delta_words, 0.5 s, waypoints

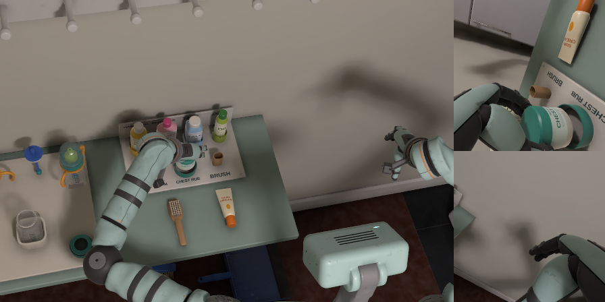R 518 1321 733, 0 100 0, 0 0 100, 81, tips 13 -10 103, 18 89 104, 3 90 105. L 65 1605 863, -9 91 41, -97 1 -23, 47, tips 13 -9 105, 18 -69 105, 4 -69 105. Base. Camera 1682, 9 87 48, 99 -11 0

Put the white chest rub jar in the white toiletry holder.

R right 0 L right 1 down 12 tipleft 1 close 15t501477496i500514498m500510498 B500500500
